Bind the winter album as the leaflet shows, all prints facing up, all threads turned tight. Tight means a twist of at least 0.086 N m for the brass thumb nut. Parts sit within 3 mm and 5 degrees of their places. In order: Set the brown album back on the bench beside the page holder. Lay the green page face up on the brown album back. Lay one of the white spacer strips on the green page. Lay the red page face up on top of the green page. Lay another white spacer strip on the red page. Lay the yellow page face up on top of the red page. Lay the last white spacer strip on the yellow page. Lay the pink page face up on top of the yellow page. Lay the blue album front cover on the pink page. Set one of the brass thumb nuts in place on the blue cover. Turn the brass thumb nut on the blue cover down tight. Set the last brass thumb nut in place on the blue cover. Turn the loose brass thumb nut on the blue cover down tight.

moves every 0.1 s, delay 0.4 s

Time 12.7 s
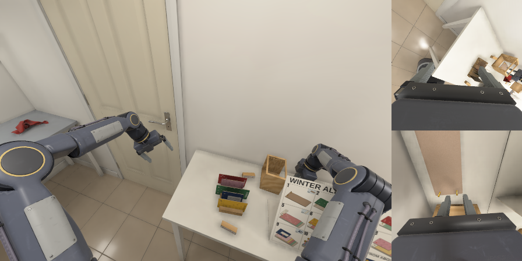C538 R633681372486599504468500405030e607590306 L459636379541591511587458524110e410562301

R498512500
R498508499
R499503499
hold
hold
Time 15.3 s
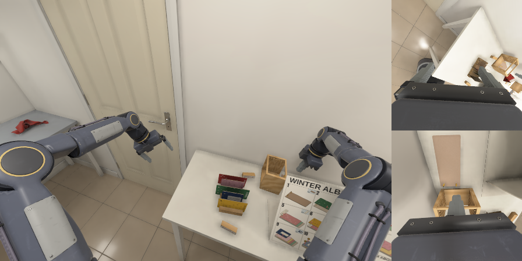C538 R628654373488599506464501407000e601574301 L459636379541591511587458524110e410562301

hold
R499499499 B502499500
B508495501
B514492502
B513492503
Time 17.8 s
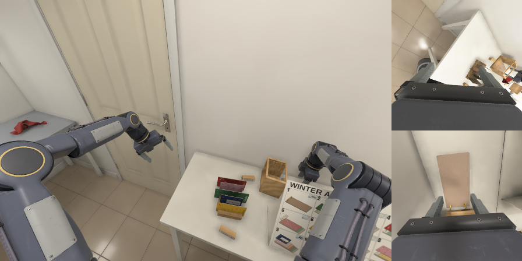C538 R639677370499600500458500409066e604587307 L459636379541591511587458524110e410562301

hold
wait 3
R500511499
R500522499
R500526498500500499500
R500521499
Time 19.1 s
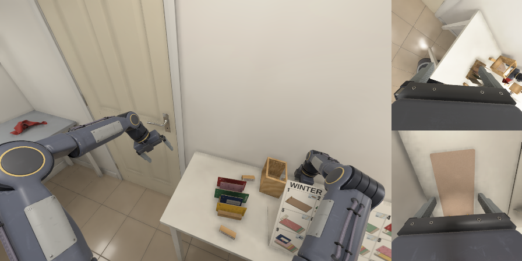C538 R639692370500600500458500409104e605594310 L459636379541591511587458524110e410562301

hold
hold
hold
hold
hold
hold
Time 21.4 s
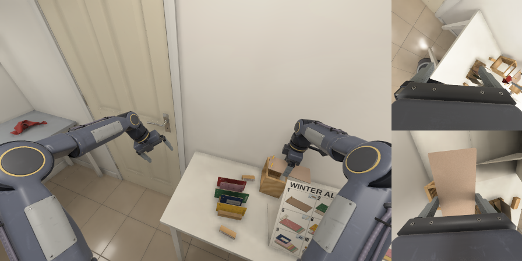C538 R603646368500600500451501413089e589559297 L459636379541591511587458524110e410562301

R433499496500520500500
R433500496500523501500
R431500496500526501500
R432500496500529501500
R435501496500531500500
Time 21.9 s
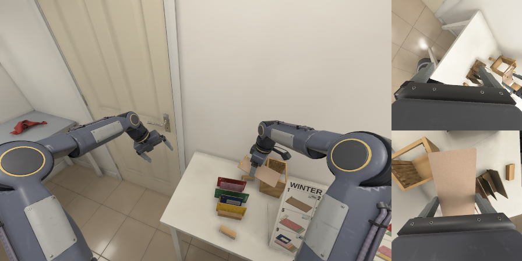C538 R567646367501600500433501426089e577552296 L459636379541591511587458524110e410562301

R437503496500532500500
R438511496500532501500
R440521496501532501500
R449535497501528500500
R457546497500523500500
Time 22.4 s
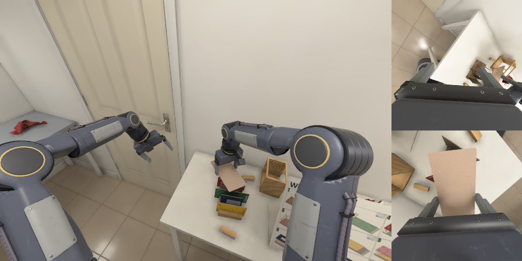C538 R532647365501600500405501468089e560551301 L459636379541591511587458524110e410562301

R469557498500518501500
R480560498501512501500
R490558498501506501500
R496549499500502500500
R500535499500501500500
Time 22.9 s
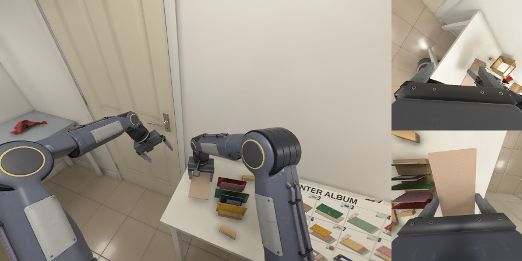C538 R504664364501600500402501518089e538557309 L459636379541591511587458524110e410562301

R501522499
R502509499
hold
R501499499
hold
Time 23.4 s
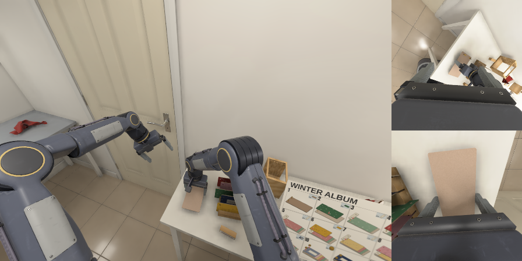C538 R500690363501600500404501527089e527572318 L459636379541591511587458524110e410562301

hold
hold
R501499499
R502499499
hold
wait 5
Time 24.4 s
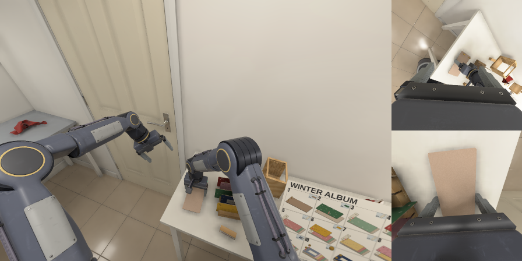C538 R500692364501600500404500527089e527574319 L459636379541591511587458524110e410562301

R501501499
R501503499
R501504499
R501504499500500501515
hold
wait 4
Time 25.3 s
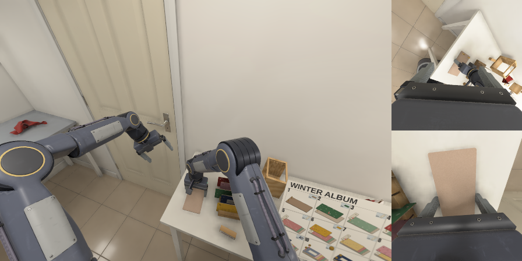C538 R501693364500600500404500527089e527575320 L459636379541591511587458524110e410562301

hold
hold
R501476499
R501452499500499500460
R504438498500496500460
R509438496500491500460
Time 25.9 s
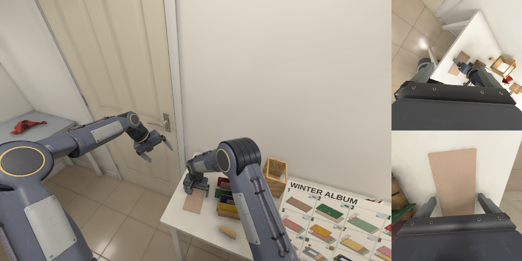C538 R501694364500600500404500527104e527575320 L459636379541591511587458524110e410562301

R516439496500483500460
R522448494500475499460
R526462493500471499460
R528474493500469500462
R529485493499469500500
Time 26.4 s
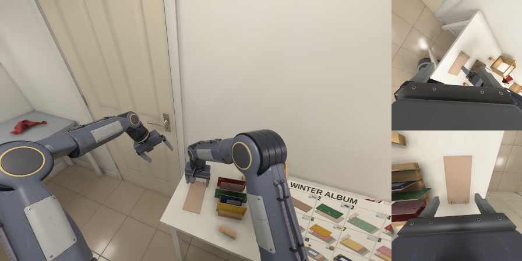C538 R503667363500600500401500517080e534561311 L459636379541591511587458524110e410562301

R529490493499469500500
R528495493500469500500
R527497493500468500500
R527499493500468500500
R528499493500469500500
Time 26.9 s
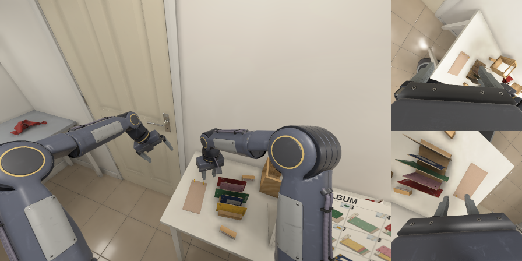C538 R516652360500600500407500464031e550552303 L459636379541591511587458524110e410562301

R528501493500469500500
R527504493500469499500
R524512493500472500500
R521518494500476500500
R514521496500485500500
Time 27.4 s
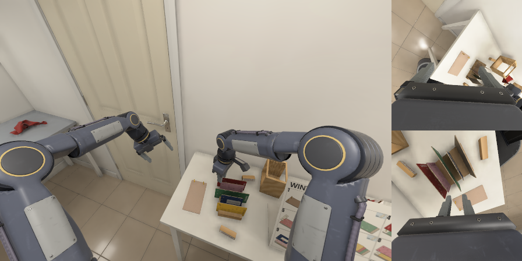C538 R531651357500600500441500419026e563550299 L459636379541591511587458524110e410562301

R506519498500493500500
R501511499
hold
hold
hold
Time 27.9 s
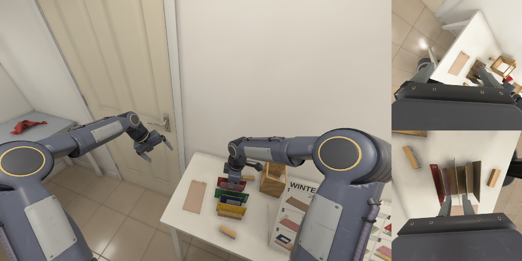C538 R541659354500600500478500402026e570552299 L459636379541591511587458524110e410562301

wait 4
R500513498501499500500
R499526497
R499528497500499500500
R500523499
R500517499
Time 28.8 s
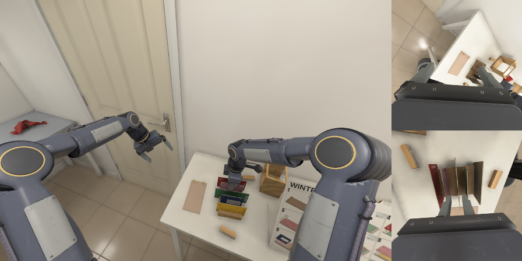C538 R541661354500600500479500402026e571553300 L459636379541591511587458524110e410562301

R500512499
hold
R501501499
hold
R501499499500500500474
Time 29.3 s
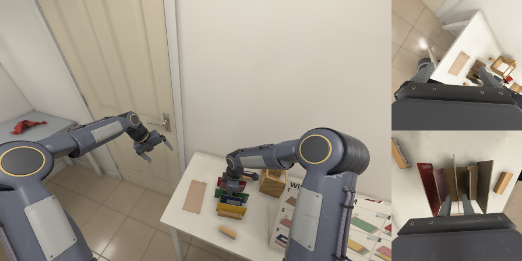C538 R541673354500600500480500402026e569558307 L459636379541591511587458524110e410562301

R500499499
hold
hold
hold
hold
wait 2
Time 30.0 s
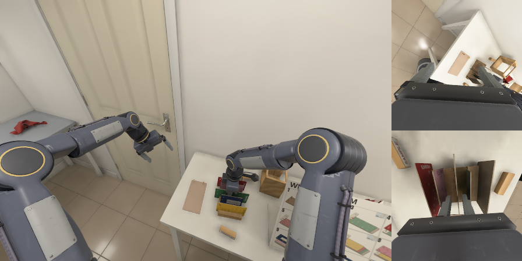C538 R541674354500600500480500402019e569558308 L459636379541591511587458524110e410562301

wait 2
R500477499
R500453499
R500438499
R498436499499501501500
R484447502494507505500
R469461505489513510500
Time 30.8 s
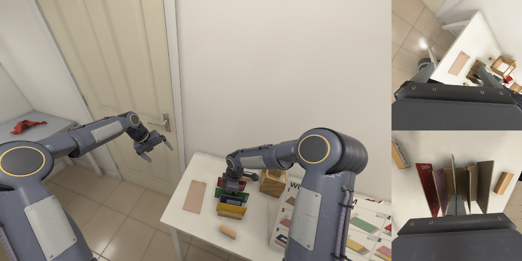C538 R541671353500600500480500402001e569557306 L459636379541591511587458524110e410562300

R458481507485516514500
R453495509483519516500
R450501509482520517500
R449502510482521518500
R450501510482521518500
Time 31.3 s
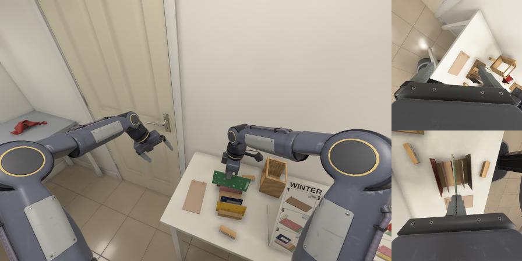C538 R534643355492599493471491405001e571550296 L459635380541591511587458524110e410562301

R451500510482520517500
R450500511482520517500
R451499512483521517500
R451499513483521517500
R454499513483520517500
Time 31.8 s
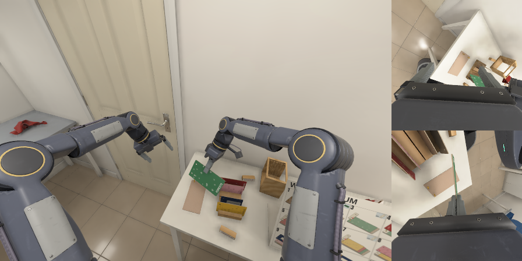C538 R509642360457586472449451429001e567562312 L459636379541591511587458524110e410562301

R460499511486517514500
R468499509488515512500
R477499507492511509500
R487500504495507505500
R494499501
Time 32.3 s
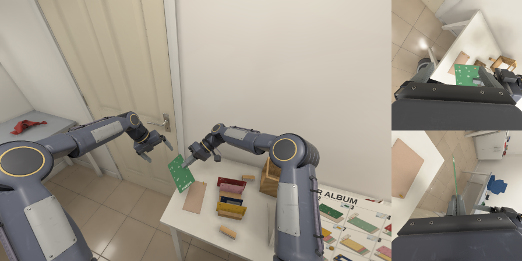C538 R483641367424558470451419469001e564576323 L459636379541591511587458524110e410562301

R498499499499501501500
hold
R501500499
hold
hold
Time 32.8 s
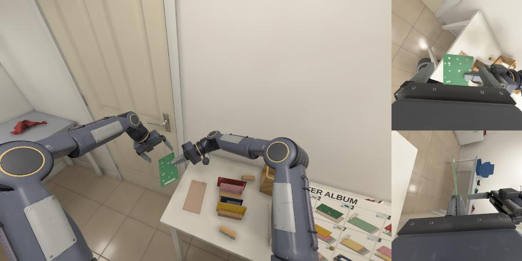C538 R472641371413543477458410489001e564582326 L459636379541591511587458524110e410562300

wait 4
L502499499
hold
hold
hold
L507512503
L513523506500501500500
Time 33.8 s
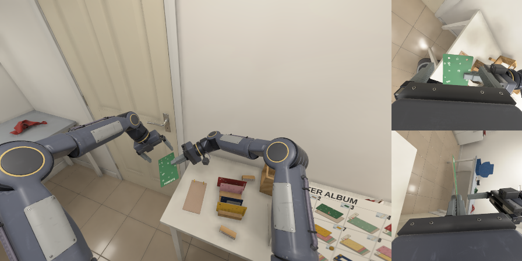C538 R472641371412543477459409489001e564582326 L459636379541591511587458524110e410562301

L513524505
L508515502
L504506499
hold
hold
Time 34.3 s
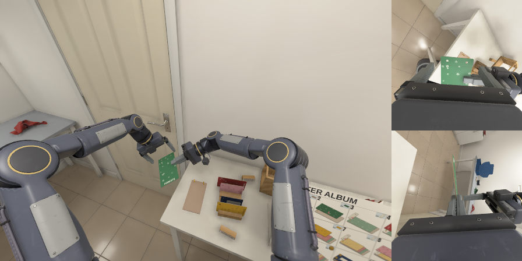C538 R472641371412543477459409489001e564582327 L462641381541591511588458523110e411564304

L500499499500500500460
hold
hold
L501499499
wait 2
L501499499
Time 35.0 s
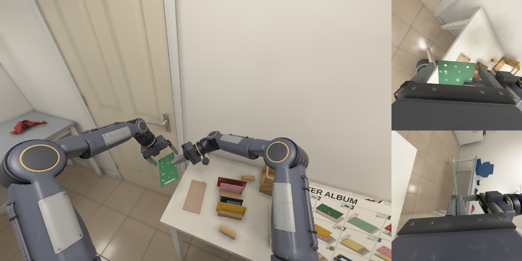C538 R472641371412543477459409489001e564582326 L464645381541591510588458523110e412566306

hold
hold
hold
R500499499500500500525
hold
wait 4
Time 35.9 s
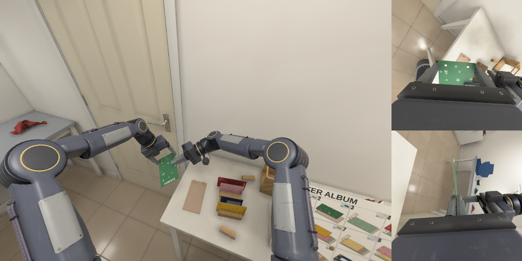C538 R472641371412543477459410489001e564582326 L464645382541591510588458523089e412566306

hold
hold
R522490504
R545482509501500499506 L503501498
R562484509502501494500 L516510496500505504500
R566493505502502488500 L530521493500511509500
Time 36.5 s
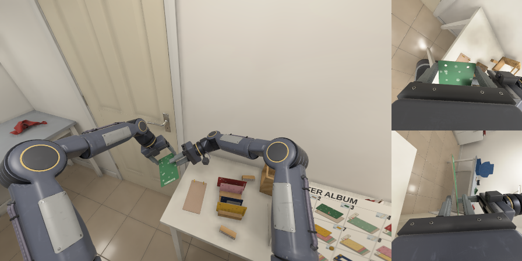C538 R472641371412543477459410490026e564582326 L464645382541591510588458523089e412566306

R569501502502503483500 L540530491500515513500
R570506500502504481500 L543533490501516515500
R571508499503504480500 L545534489501517515500
R571508499503503480500 L545534490500517514500
R571507499503503479500 L545535490500517514500
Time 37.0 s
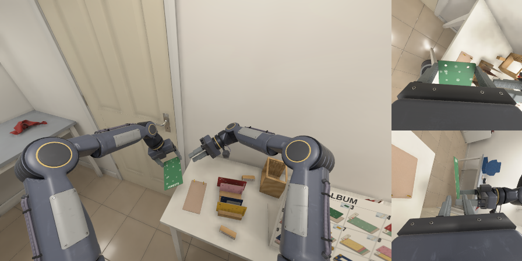C538 R498636375418553480448415488030e573575320 L472651380534594506593465514089e416567310

R572507499503504479500 L542536491501516514500
R572507499503504479500 L532536493501512511500
R572507499502503480500 L520536495500507507500
R570506500502503480500 L508528498500503503500
R570505500503503480500 L502519499
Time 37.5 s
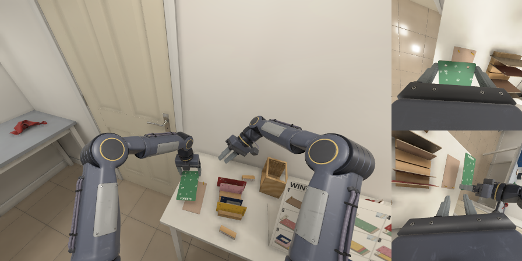C538 R535640374441580489421440490032e579565309 L495670375509600500598491483089e439574323

R572504499504504479500 L499509499
R567505499503504480500
R558504499502503483500
R548502500502502486500
R534501500502502490500
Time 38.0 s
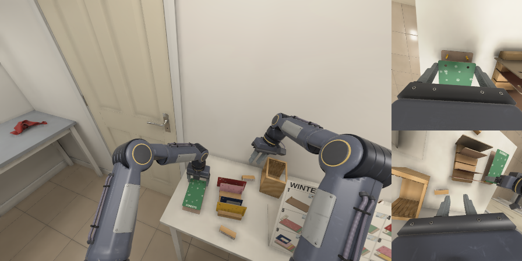C538 R574644374473596496404472493032e581560304 L503685373500600500597500474089e454584329

R522501499501501493500
R511500499
R503499499500500498500
hold
hold
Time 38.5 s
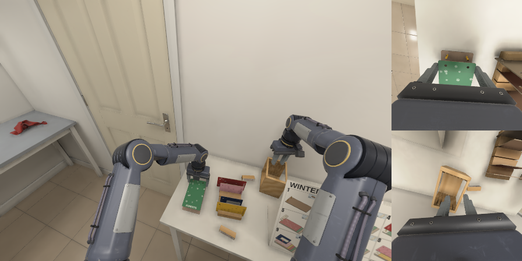C538 R600646374498600500400498498032e582560303 L503685374500600500597500474089e453584329

hold
hold
R498499499
R497499499 L498499499
hold
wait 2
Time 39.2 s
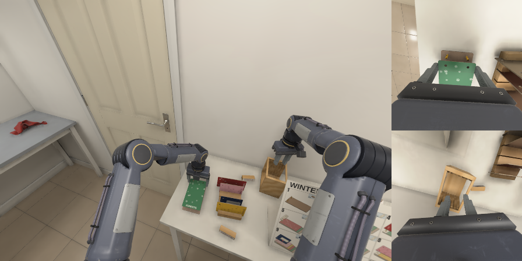C538 R602646374500600500400500498032e582560303 L503685374500600500597500474089e453584329

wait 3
L501501506500501500500
L503503512
L503502509
L501500502
hold
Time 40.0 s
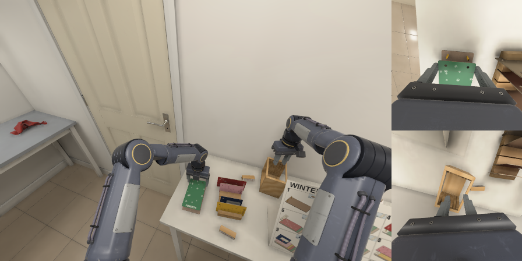C538 R601646374500600500400500498032e582560303 L503685374500600500597500474089e453584329

hold
hold
L498500500
hold
L499502499
L499504499
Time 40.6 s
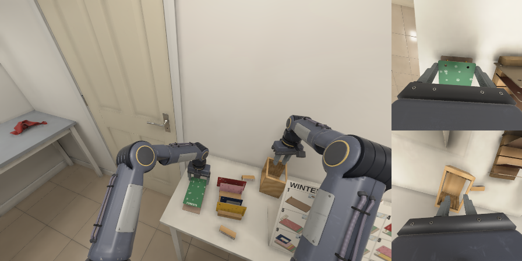C538 R601646374500600500400500498032e582560303 L504686377500600500596500473089e455587330

L499506499
L499505499
L499505499
L499505499501500499500
L499505499
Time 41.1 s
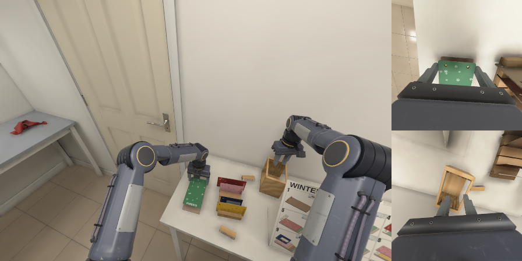C538 R601646374500600500400500498032e582560303 L504687377500600500596500473089e455588330

L499505499
L500505499
L500504499
L499502499
hold
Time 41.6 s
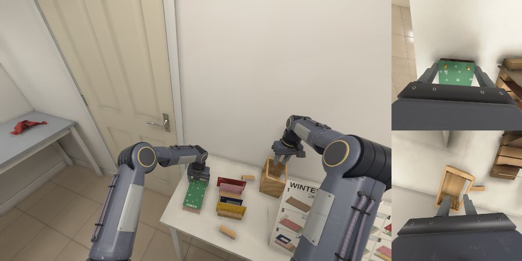C538 R601646374500600500400500498032e582560303 L504691377500600501596500473089e455589331

hold
L499499499500500500515
hold
hold
hold
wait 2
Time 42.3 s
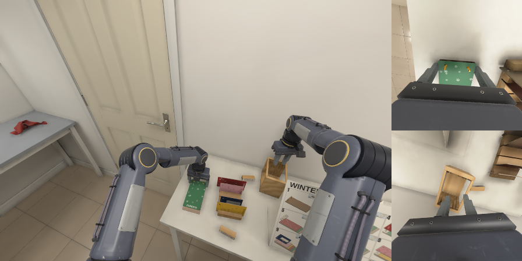C538 R601646374500600500400500498032e582560303 L504692377500600500596500473089e455590331

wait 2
R499507499 L499477499
R499514499 L496454499500499499504
R499513498 L485442500500495496500
R499507498 L471448500499491493500
R499503499 L460451501500488489500
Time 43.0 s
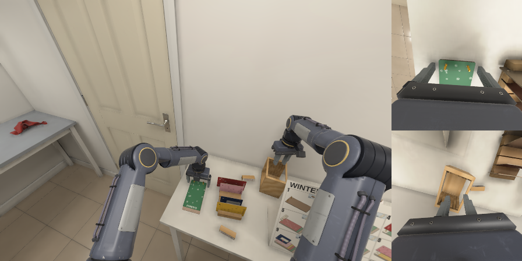C538 R601646374500600500400500498032e582560303 L504692377500600500596500473104e455590331

L455455501500486487500
R499499499 L453458501500485487500
L453459502499485487500
L453459502499485487500
L455461502499485487500
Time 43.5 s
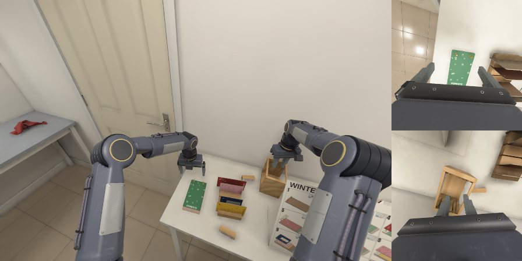C538 R601651374500600500400500498032e582562304 L496669378508600501598493482108e440575324

L461465502500487489500
L468471502500490491500
L479481501500493494500
L487488500500496496500
L494493500500498498500
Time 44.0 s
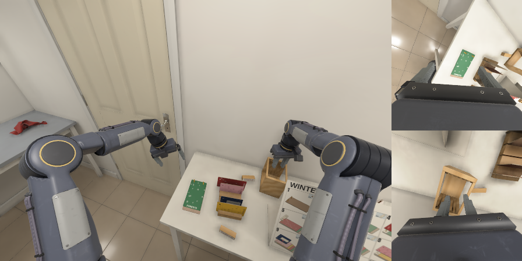C538 R601651374500600500400500498032e583562304 L469645379533594506594467512108e416565309

hold
L499499499
hold
hold
hold
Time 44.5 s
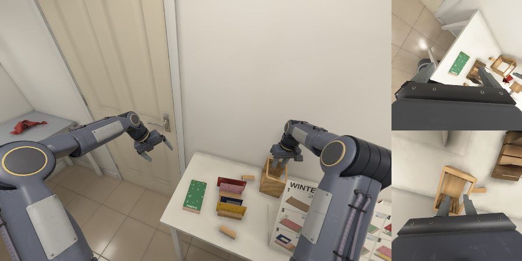C538 R602651374500600500400500498032e583562304 L459636381541590511588457522108e410563302

L501500499
R501499499
hold
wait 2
B500498499
B500490494
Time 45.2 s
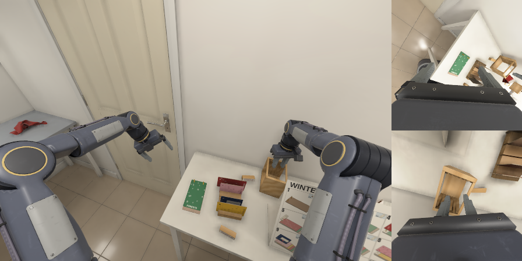C538 R601651374500600500400500498032e583562304 L459636381541590511588457522108e410563302

B500480488
B500469482
B499459477
B499450472
B499442467
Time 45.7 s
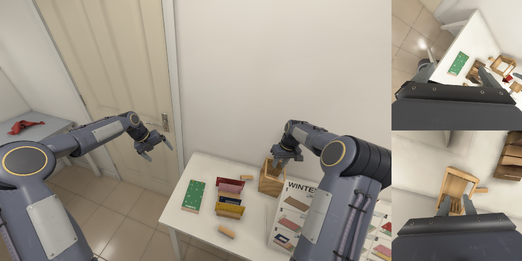C538 R602651374501600500400501498032e583562305 L459636381542590511587457522108e410563301

B499436463
B498435462
L499499498 B498432460
B498432461
B498432461
